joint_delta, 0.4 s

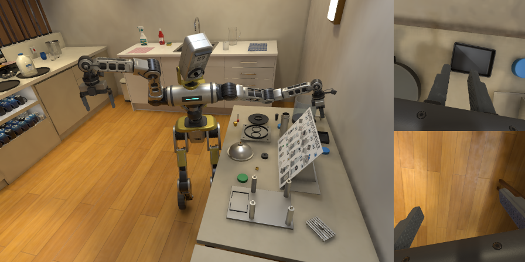R joints 142 -13 98 79 41 104 106, 345 -429 461, 0 0 -100, -10 100 0, 110. L joints 136 121 -89 61 -132 92 -1, 65 813 153, 13 31 -94, 92 -38 0, 26. Torso joints 362. Base. Camera 1343 65 941, -83 -4 -55, 1 100 -8

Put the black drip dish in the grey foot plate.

R500500500501500499500500 L556549422467481413495500 B500500500
